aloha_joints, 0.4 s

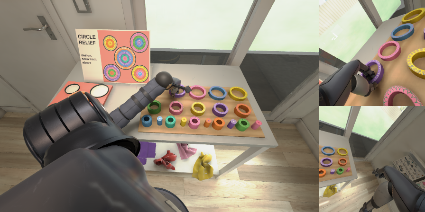R joints 91 35 -64 117 -115 105 -108, 499 -101 348, 0 0 -100, 100 0 0, 96, tips 15 -12 123, 21 106 124, 4 106 125, -13 107 122, -28 104 102. L joints 3 30 5 110 14 -76 26, 513 404 39, 7 3 -100, -93 -37 -7, 7, tips 15 -36 124, 23 -58 125, 6 -58 125, -10 -40 60, -21 -40 54. Torso joints 705. Base. Head 49 52. Camera 100 57 610, 40 47 -79, 75 -66 0
[0.054, 0.528, 0.090, 1.912, 0.242, -1.318, 0.461, 0.07, 0.015, -0.036, 0.124, 0.023, -0.058, 0.125, 0.006, -0.058, 0.125, -0.010, -0.040, 0.060, -0.021, -0.040, 0.054, 1.585, 0.602, -1.121, 2.044, -2.010, 1.840, -1.879, 1.00, 0.015, -0.012, 0.123, 0.021, 0.106, 0.124, 0.004, 0.106, 0.125, -0.013, 0.107, 0.122, -0.028, 0.104, 0.102, 0.705, 0.000, 0.000, 0.000, 0.856, 0.906]

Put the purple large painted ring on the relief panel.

[0.096, 0.553, 0.105, 1.964, 0.276, -1.412, 0.458, 0.00, 0.017, -0.052, 0.118, 0.022, -0.050, 0.123, 0.006, -0.050, 0.122, -0.009, -0.041, 0.057, -0.021, -0.041, 0.052, 1.586, 0.602, -1.121, 2.043, -2.010, 1.840, -1.879, 1.00, 0.015, -0.012, 0.123, 0.021, 0.106, 0.124, 0.004, 0.106, 0.125, -0.013, 0.107, 0.122, -0.028, 0.104, 0.102, 0.705, 0.000, 0.000, 0.000, 0.855, 0.906]
